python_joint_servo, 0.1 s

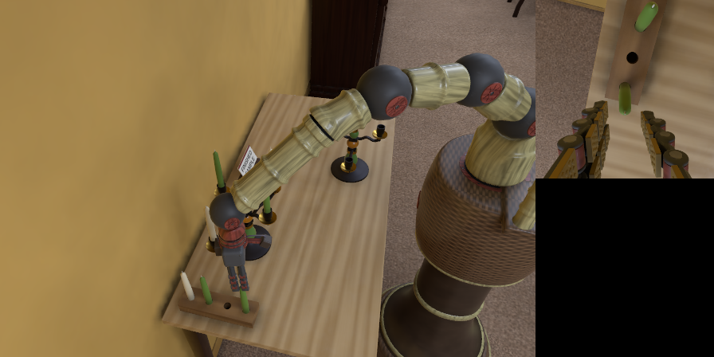R joints -39 53 20 54 0 53 17, 627 481 216, 0 0 -100, 36 -93 0, 34. Torso joints 422. Base. Camera 301 1000 1177, 28 -66 -70, -94 -35 -5
arm.servo_j([-0.677, 0.921, 0.348, 0.949, 0.001, 0.919, 0.304])
arm.gripper.move(0.034)
torso.move(0.422)
base.move(0.000, 0.000, 0.000)

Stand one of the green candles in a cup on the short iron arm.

arm.servo_j([-0.676, 0.958, 0.354, 0.931, 0.001, 0.894, 0.304])
